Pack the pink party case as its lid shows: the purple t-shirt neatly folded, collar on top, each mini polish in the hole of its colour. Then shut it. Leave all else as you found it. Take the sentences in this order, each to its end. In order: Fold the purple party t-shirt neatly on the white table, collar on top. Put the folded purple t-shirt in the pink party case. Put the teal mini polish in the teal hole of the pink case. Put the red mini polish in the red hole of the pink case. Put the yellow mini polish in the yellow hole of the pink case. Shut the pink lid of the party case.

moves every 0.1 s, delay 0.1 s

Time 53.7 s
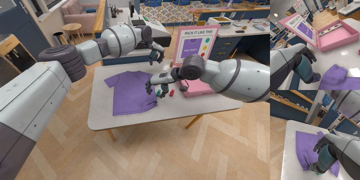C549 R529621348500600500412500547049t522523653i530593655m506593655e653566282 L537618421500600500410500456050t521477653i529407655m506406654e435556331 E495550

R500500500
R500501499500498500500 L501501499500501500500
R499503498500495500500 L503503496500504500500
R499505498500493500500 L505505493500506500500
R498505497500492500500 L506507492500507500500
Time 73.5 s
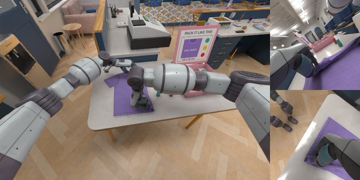C549 R518645341569572507429570493000t522549652i530569654m506568654e607577322 L494640412549587505414549488000t521451652i530431654m506431653e400592309 E495550

hold
L500501500
L501501499500500500500
hold
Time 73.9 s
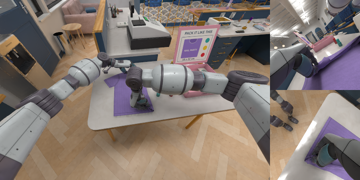C549 R517645341570571507429570493000t522549652i530569654m506568654e607577322 L493641412549587505414550488000t521451652i530431654m506431653e401593309 E495550

hold
hold
hold
R499500500
R497500500 L500501500
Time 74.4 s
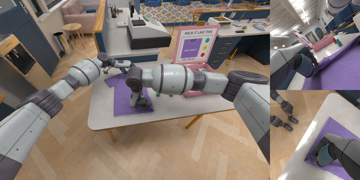C549 R517645341570571507429570493000t522549652i530569654m506568654e606577322 L493641411549587505414550488000t521451652i530431654m506431653e401593309 E495550

R495500500 L499502500
R495501499 L499503500
R495501499500500501500 L499503500
R495500499 L500503500
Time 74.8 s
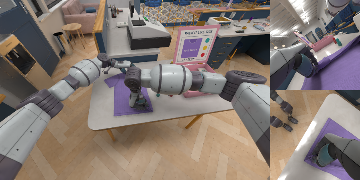C549 R515645340570571507429570493000t522549652i530569654m506568654e605578323 L493642411550587505414550488000t521451652i530431654m506431653e401593309 E495550

R494500499 L499504500
R494500499500500501500 L499504500e500498500
R494501499 L499504500
R494500499500500501500 L499502500
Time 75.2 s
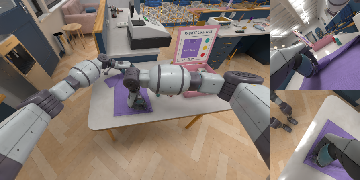C549 R513645340569572507428569493000t522549652i530569654m506568654e604579323 L492644412550587505414550488000t521451652i530431654m506431653e401593309 E495550

R495501498 L499503500
R495500499500500501500 L499503500
R496500499
R497501500 L500502500
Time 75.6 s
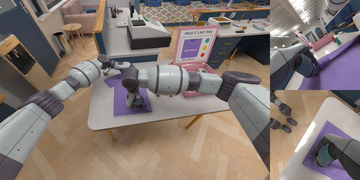C549 R511645340568573507427568493000t522549652i530569654m506568654e602579324 L492645411550587505414550488000t521451652i530431654m506431653e401594309 E495550

R498500500
R499500500 L500501500
hold
hold
hold
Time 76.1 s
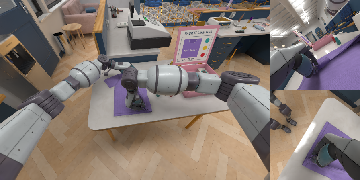C549 R510645340568573507427568493000t522549652i530569654m506568654e602580324 L492645412550587505414550488000t521451652i530431655m506431653e402594309 E495550

hold
Rt500505499i500496499 Lt501496499i499505499
Rt500501500i500498499m500501500 Lt500500501i499501499m500499500
R500499500t500494501i500504500m500505501 L500499500t500506501i499497500m500495501
Rt500496501i500501500m500502501 L499499500t500504501i500498500m500497501
R499498500t500493501i500505501m500504501 L499498500t500508501i500494501m500495501
R499498500t500498500i500501500m500501500 Lt500503500i500498500m500499500
R498497500t500496500i500504500m500504500 L499498500t500505500i500496500m500496500
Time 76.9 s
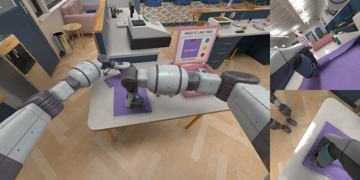C549 R510645340568573507427568493008t522543653i530573655m506572655e602579324 L492645412550587505414550488011t521458653i530426655m506426654e401594309 E495550

Rt500501500i499500500m500501500 L498498500t501500500i501500500m499500500
R498497500t500497500i500503500m500503500 L498498500t500503500i500497500m500496500
R498497499t500499500i499500500m500501500 L498498500t500501500i500499500m500499500
R498496499500500501500t500495500i500504500m500504500 L498497499t500504500i500496500m500495500
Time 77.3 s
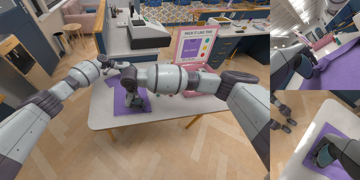C549 R509643339568573507427568493012t521542653i530575654m506575655e601579324 L491644411550587505414550488016t521460653i530424654m506424654e401594308 E495550

R497496500500500503500t500499500i500501500m500501500 L497496499500500501500t500501500i500499500m500499500
R495495500500500504500t500497500i501503500m500503500e502496501 L495495499t500504500i500496500m500496500
R494494499499500503500t500499500i501500500m500500499 L493494499500500501500t500501500i500499500m500499500
R492493499499500503500t500496500i500504500m500504500 L492493499500500501500t500504500i500496500m500496500
